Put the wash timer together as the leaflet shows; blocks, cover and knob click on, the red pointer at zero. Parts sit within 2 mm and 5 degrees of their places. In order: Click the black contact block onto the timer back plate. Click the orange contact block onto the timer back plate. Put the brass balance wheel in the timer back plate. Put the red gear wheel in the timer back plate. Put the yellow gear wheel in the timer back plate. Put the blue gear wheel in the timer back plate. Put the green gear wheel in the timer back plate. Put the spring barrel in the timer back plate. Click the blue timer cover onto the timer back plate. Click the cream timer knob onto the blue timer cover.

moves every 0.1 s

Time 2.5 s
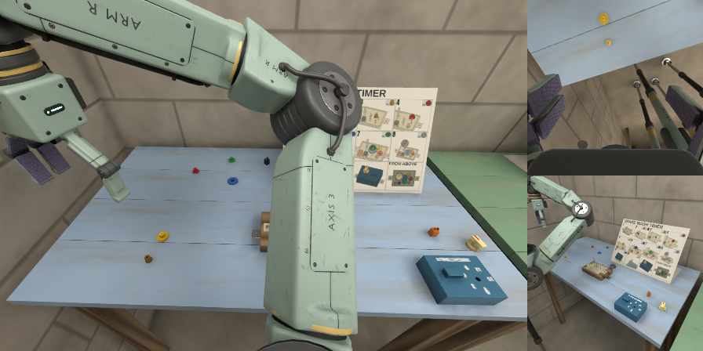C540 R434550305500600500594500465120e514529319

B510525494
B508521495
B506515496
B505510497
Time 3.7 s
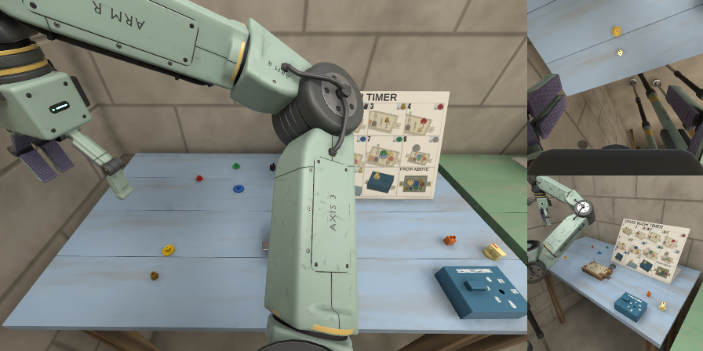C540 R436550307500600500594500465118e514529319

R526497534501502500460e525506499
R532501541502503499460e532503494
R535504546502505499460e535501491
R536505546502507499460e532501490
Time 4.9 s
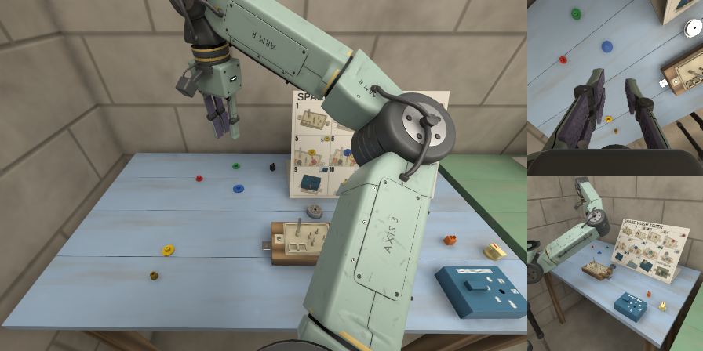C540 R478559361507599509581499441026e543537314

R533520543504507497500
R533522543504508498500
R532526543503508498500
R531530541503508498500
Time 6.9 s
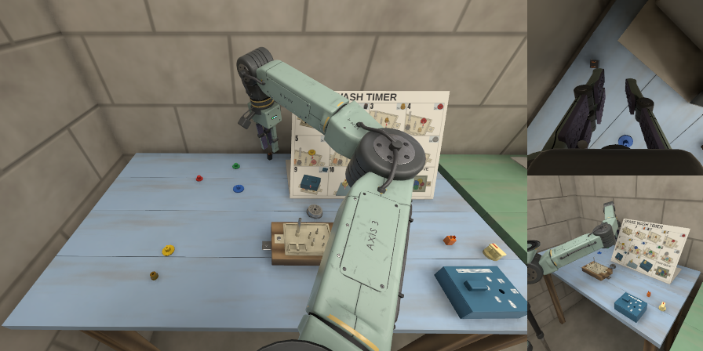C540 R503593400518597513560500420027e545553319

R499514534500510500500
R499521527500510500500
R500522516501509500500
R500518507501508500500
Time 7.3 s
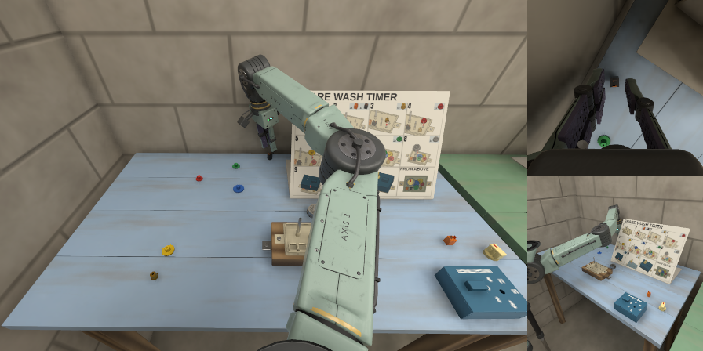C540 R502600409519598511549500413027e535556325

R500511502
hold
hold
hold
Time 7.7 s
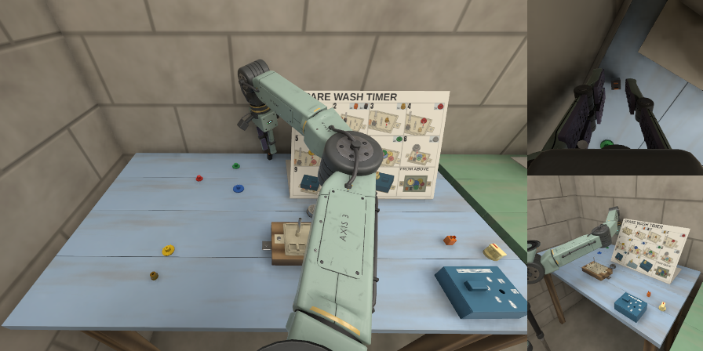C540 R502602410520598510547500412026e534558326

R499505499500496500500
R498508497500493500500
R498504497500494500500
R498497499500497500500
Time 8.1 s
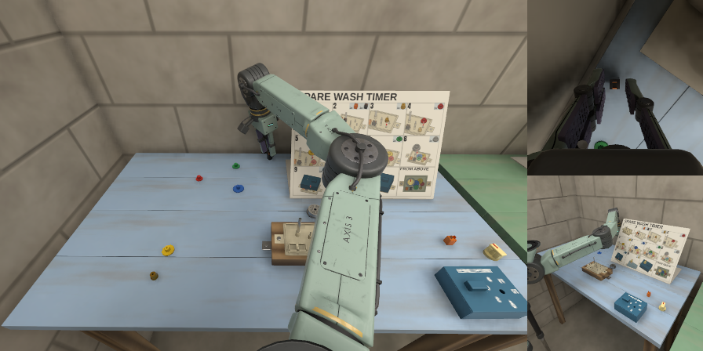C540 R502604409519597512553500415026e536559325

R499503500
R500513500
R500515500
R500508500
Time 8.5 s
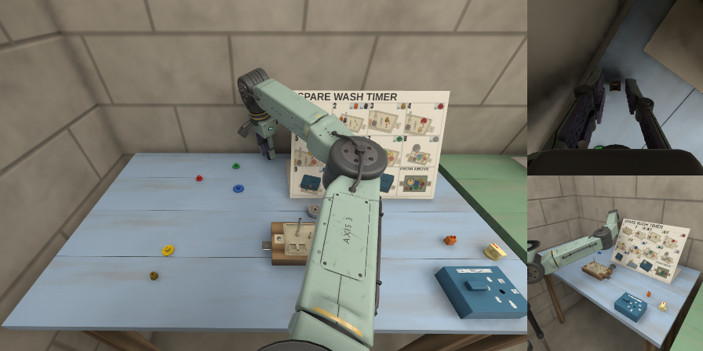C540 R502608409519598512553500415026e537560325

hold
hold
R500501500500500500474
hold
hold
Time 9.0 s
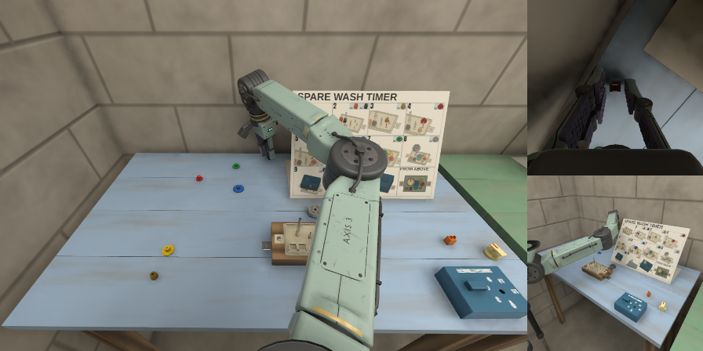C540 R502608409519598512553500415021e537560325

hold
hold
hold
hold
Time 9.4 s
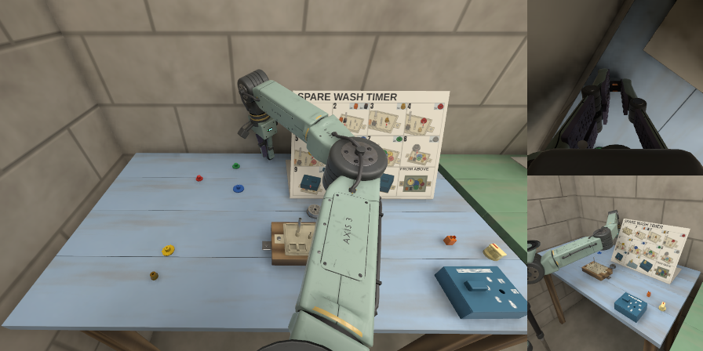C540 R502608409519598512553500415013e537560325

hold
hold
hold
R500487497
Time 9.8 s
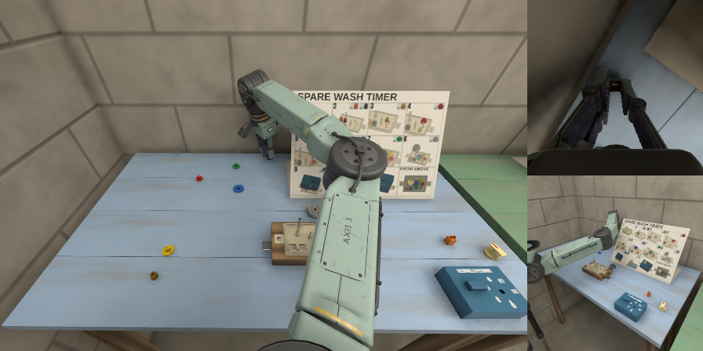C540 R502608409519598512553500415013e537560325

R499474492500501500500
R498463479501504500500e509483493
R497464466500506500500e517483488
R497467455500508500500e522473481
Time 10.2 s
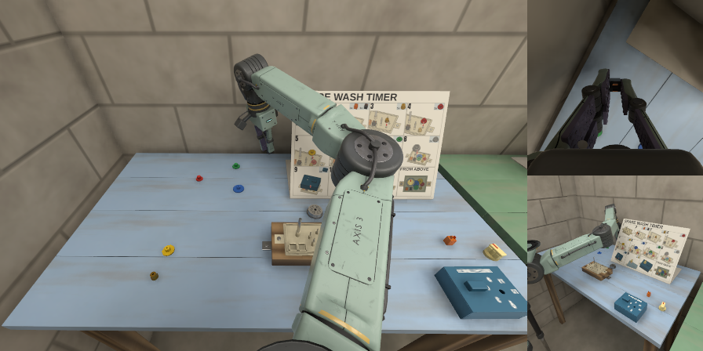C540 R501596401519597512549501413013e541555322

R498474449499510500500e523472478
R499480446498511500500
R501484443498511500500
R503487443498511500500
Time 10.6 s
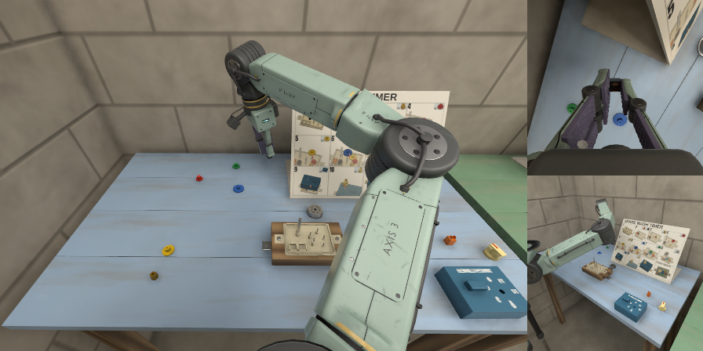C540 R500587380521597510537501407013e551545313

R505489442499512500500
R507491443499512500500
R509493442498511500500
R512495443498511500500
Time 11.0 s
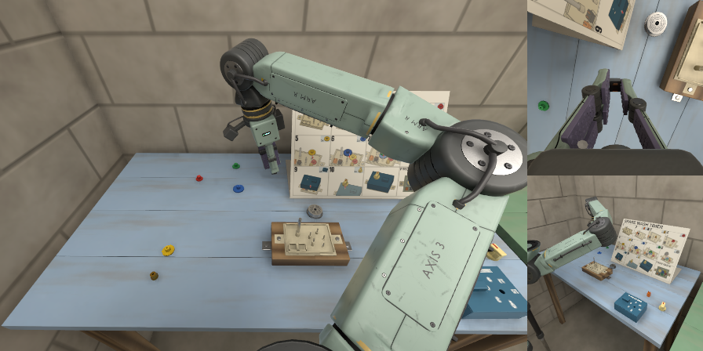C540 R503583356523597506522501402013e562541301

R514496444498511500500
R516498444499511500500
R518499444499511500500
R520501444499510500500
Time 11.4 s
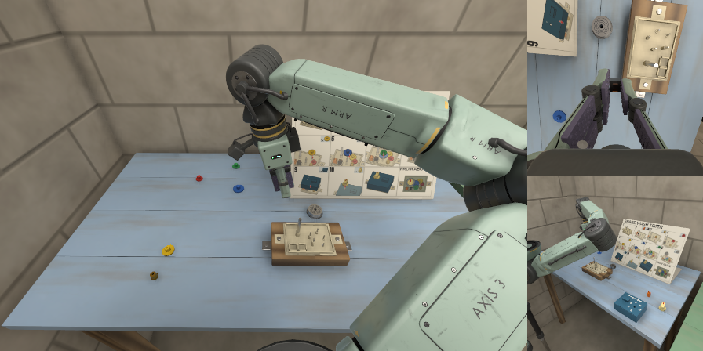C540 R509582334524597503507502400013e572538287

R521504447498508500500
R519513456498505500500
R515521468e516507470
R508526481e509499476
